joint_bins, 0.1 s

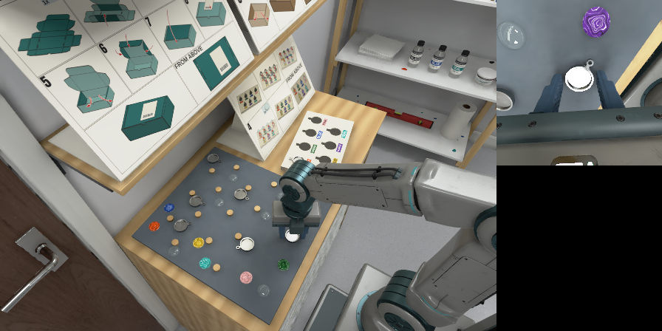R joints 8 -7 6 130 1 57 55, 364 -9 25, 0 1 -100, -85 -53 0, 44. Torso joints 335. Base. Camera 219 368 763, 38 -53 -76, -83 -56 -4

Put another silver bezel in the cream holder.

128 128 128 128 129 128 127 74 128 128 128 128
